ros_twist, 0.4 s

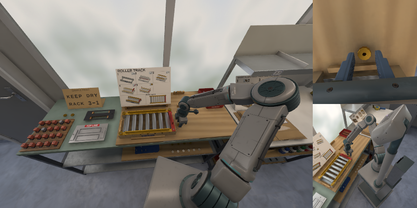R 450 138 50, -1 0 -100, -92 -39 1, 36. Base. Head 18 48. Camera -2 174 734, 64 21 -74, 31 -95 0

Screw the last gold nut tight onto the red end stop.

twist: {linear: {x: -0.002, y: 0.001, z: -0.034}, angular: {x: 0.00, y: 0.00, z: 0.00}}
gripper: {position: 0.036}
cmd_vel: {linear: {x: 0.000, y: 0.000}, angular: {z: 0.000}}
head: {pan: 0.00, tilt: 0.00}
